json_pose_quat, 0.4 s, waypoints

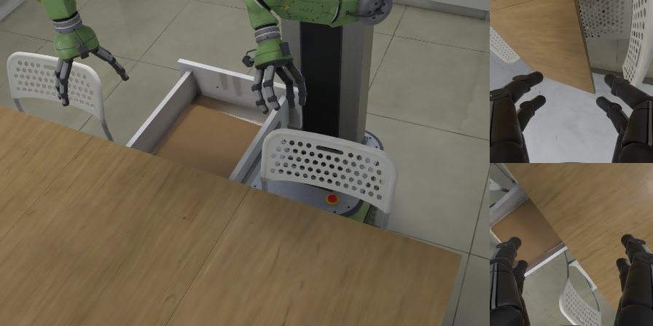R 616 -302 1037, 8 13 -99, 83 -55 0, 126, tips 18 -74 147, 18 74 147, -18 74 147, -18 -74 147. L 447 105 963, 56 46 -69, -83 31 -47, 80, tips 18 51 147, 18 -45 147, -18 -45 147, -18 45 147. Camera 1365 556 1904, -57 -36 -74, -44 89 -9
{"right": {"position": [0.616, -0.302, 1.037], "rotation": [0.038, -0.879, -0.471, -0.066], "gripper": 0.126, "thumb": [0.018, -0.074, 0.147], "index": [0.018, 0.074, 0.147], "middle": [-0.018, 0.074, 0.147], "ring": [-0.018, -0.074, 0.147]}, "left": {"position": [0.447, 0.105, 0.963], "rotation": [0.394, -0.586, 0.708, -0.003], "gripper": 0.080, "thumb": [0.018, 0.051, 0.147], "index": [0.018, -0.045, 0.147], "middle": [-0.018, -0.045, 0.147], "ring": [-0.018, 0.045, 0.147]}}

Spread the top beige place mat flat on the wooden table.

{"right": {"position": [0.589, -0.397, 1.037], "rotation": [0.031, -0.918, -0.389, -0.067]}, "left": {"position": [0.454, 0.050, 0.963], "rotation": [0.509, -0.349, 0.785, 0.046], "thumb": [0.018, 0.049, 0.147], "index": [0.018, -0.048, 0.147], "middle": [-0.018, -0.048, 0.147], "ring": [-0.018, 0.048, 0.147]}}
